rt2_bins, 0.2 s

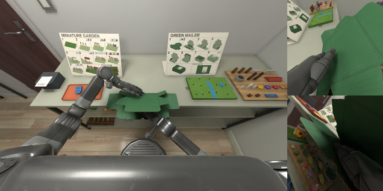R 343 -7 747, 35 24 -91, 73 53 43, 30, tips 56 104 74, 27 144 97, 5 154 102, -17 144 97, -40 123 85. L 410 97 835, -34 -5 -94, -28 96 5, 23, tips 55 -104 74, 23 -131 108, 5 -151 105, -17 -145 97, -40 -123 85. Base. Head 0 55. Camera 77 -1 1382, 55 0 -84, 0 -100 0

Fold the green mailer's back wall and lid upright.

0 128 128 128 128 128 128 216 128 128 128 128 128 128 128 128 128 128 128 128 128 128 128 133 125 126 101 131 130 239 128 128 128 129 130 129 127 128 127 128 128 128 128 128 128 128 128 128 128 128
